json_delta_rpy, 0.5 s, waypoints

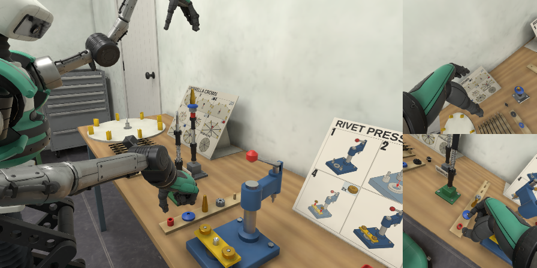R 403 -223 78, -9 25 -96, 96 29 -1, 17, tips 15 24 124, 15 69 126, 7 43 74, -10 40 66, -22 39 59. L 599 157 534, 0 0 -100, -100 0 0, 96, tips 15 12 123, 21 -106 124, 4 -106 125, -13 -107 122, -28 -104 102. Base. Camera 211 -779 468, 42 85 -32, 90 -45 -1

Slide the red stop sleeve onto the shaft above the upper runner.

{"right": {"position": {"x": -5.9, "y": 10.2, "z": -51.7}, "rotation": {"roll": 0.0, "pitch": -0.1, "yaw": 0.7}, "thumb": {"thumb_x": 0.1, "thumb_y": -0.1, "thumb_z": 0.0}, "index": {"index_x": -0.4, "index_y": 0.2, "index_z": -0.7}, "middle": {"middle_x": -0.1, "middle_y": 0.2, "middle_z": -0.7}, "ring": {"ring_x": -0.1, "ring_y": 0.0, "ring_z": -0.2}, "little": {"little_x": 0.1, "little_y": 0.1, "little_z": 0.0}}, "left": {"position": {"x": 0.2, "y": 0.3, "z": -0.2}}, "base": {"forward": 0.0, "left": 0.1, "turn_left": 0.0}}
